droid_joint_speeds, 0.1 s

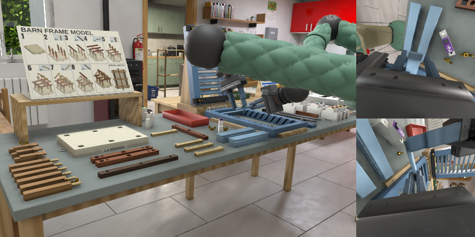R joints 114 3 -113 123 -138 94 36, 641 183 130, 91 1 -42, 42 1 91, 7. L joints 108 51 -106 108 121 -98 -33, 661 251 137, -42 -1 -91, 91 2 -42, 46. Torso joints 537. Base. Camera -177 1186 364, 78 -58 -23, -59 -81 3

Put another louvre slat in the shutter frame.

[0.08, 0.47, -0.11, 0.20, -0.04, -0.33, -0.13, 1.00, 0.13, 0.18, -0.01, 0.05, -0.09, -0.10, -0.18, 0.58, -0.018, 0.000, 0.000, 0.00]
